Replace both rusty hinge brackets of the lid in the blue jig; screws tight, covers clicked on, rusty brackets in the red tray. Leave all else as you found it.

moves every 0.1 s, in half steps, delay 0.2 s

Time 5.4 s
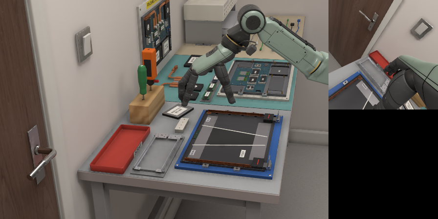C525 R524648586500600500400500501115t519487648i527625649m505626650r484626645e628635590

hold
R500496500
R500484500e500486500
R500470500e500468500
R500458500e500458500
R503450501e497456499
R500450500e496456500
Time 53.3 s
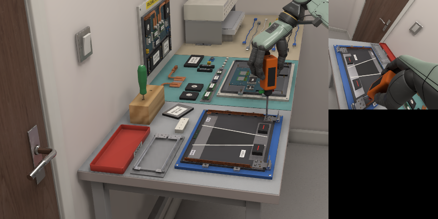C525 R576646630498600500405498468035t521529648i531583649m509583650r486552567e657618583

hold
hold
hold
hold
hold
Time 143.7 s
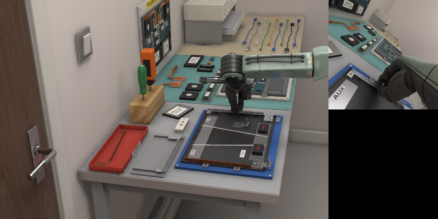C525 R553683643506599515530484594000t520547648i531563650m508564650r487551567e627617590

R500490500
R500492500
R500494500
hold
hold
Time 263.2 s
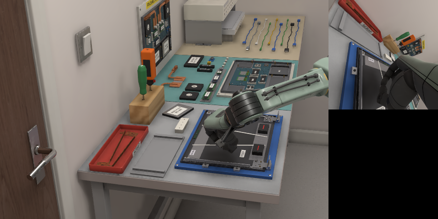C525 R538683573524591533442486580000t522545629i525564631m508554576r487552568e621614568

R512498476498506498500
R506500489t501505498i501495497
Rt500503499i500497498m500500501r500500501
R500500500500500498500m500499503r500499502
Rm500499504r500499503
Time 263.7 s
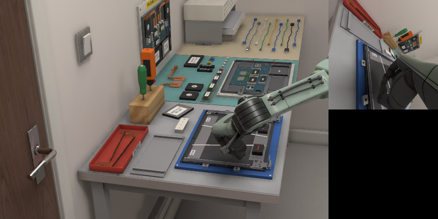C525 R541683567526591531446487583000t522545629i526564631m508554576r487552568e620613566

Rr500499503
R507500495498500502500m500500503
R517500489499500504500
R532498483499500506500
R543496475497500509500
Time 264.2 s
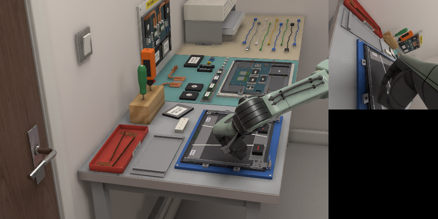C525 R543683565525592531446487583000t522545629i525564631m508553581r487550571e622613566

R550498472498500511500r500499501
R550498472498500511500t501504498
R539500478497500509500i501496498m500500499
R526504486499500506500m500500498r500501498
R513510494m500500497
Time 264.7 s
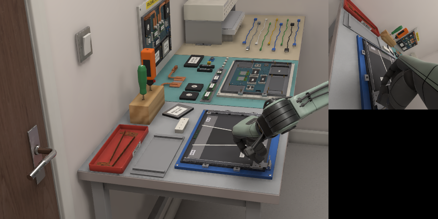C525 R555682558516594529447484583000t522545629i525564631m508553581r487549572e633617569

R504512497t501503499i501497498m500500499r500501499
Ri500497498m500500501r500500501
R500502500
Rm500500502
hold
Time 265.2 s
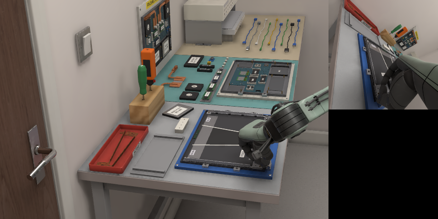C525 R556684557515595529447483583000t523545629i525564631m508553580r487550571e635618569

R500500500
R500504498
R502506498
hold
hold
hold
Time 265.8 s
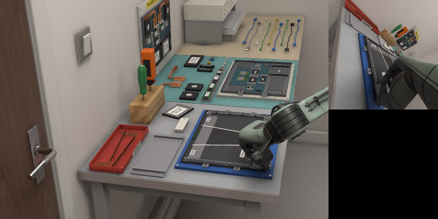C525 R557685557515595529447483583000t523545629i525564631m508553581r487550572e634618569

R500504500
R500506500
R500506500
R500506500
hold
hold
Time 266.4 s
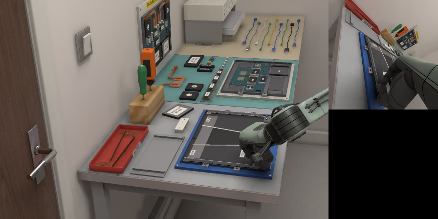C525 R557686557515594529447483583000t523545629i525564631m508553581r487550572e634618569

Rt500502499r500499501
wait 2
R500502498
Ri501497499
Rt500501500i500499500
R500502500t500499500i500501500
hold
R500502500t500498500i500501500
Rt500498500i499502500
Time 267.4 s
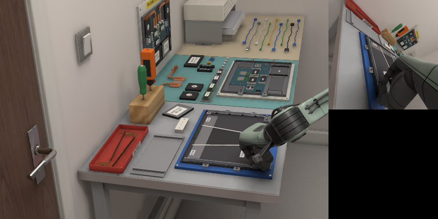C525 R557687557515595529447483583000t522545629i525566631m508553581r487549572e634618569

Rt500496500i499504500
Rt500494500i499508499m500500502r500500502
Rt500496500i499506499r500499504
Rt500497500m500500503r500499505
Rm500500503r500499505
Ri500499500
